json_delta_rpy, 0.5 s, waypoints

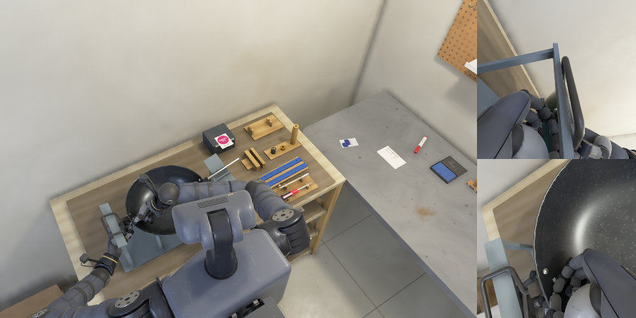R 513 116 179, -9 86 -50, 62 -35 -71, 0, tips 18 36 106, 19 55 109, 6 43 74, -10 40 66, -21 39 60. L 512 119 176, 2 -92 38, -96 8 25, 0, tips 18 -37 106, 19 -55 108, 6 -44 66, -10 -42 59, -22 -41 53. Base. Camera -295 183 1478, 52 -34 -78, -52 -85 2

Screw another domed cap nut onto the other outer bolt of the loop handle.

{"right": {"position": {"x": -1.8, "y": 1.5, "z": 0.9}, "rotation": {"roll": -8.3, "pitch": 27.7, "yaw": -17.3}, "thumb": {"thumb_x": 0.0, "thumb_y": 2.2, "thumb_z": -2.0}, "index": {"index_x": 0.1, "index_y": -2.7, "index_z": -3.3}, "middle": {"middle_x": 0.1, "middle_y": 0.1, "middle_z": -4.1}, "ring": {"ring_x": 0.1, "ring_y": 0.5, "ring_z": -4.2}, "little": {"little_x": 0.7, "little_y": 0.1, "little_z": -4.1}}, "left": {"position": {"x": 0.0, "y": -0.7, "z": 0.6}, "thumb": {"thumb_x": 0.5, "thumb_y": -2.3, "thumb_z": -0.5}, "index": {"index_x": 0.6, "index_y": 3.8, "index_z": -1.8}, "middle": {"middle_x": 0.0, "middle_y": 0.0, "middle_z": -0.1}, "ring": {"ring_x": -0.1, "ring_y": -0.2, "ring_z": -0.2}, "little": {"little_x": 0.4, "little_y": 0.0, "little_z": -0.1}}}
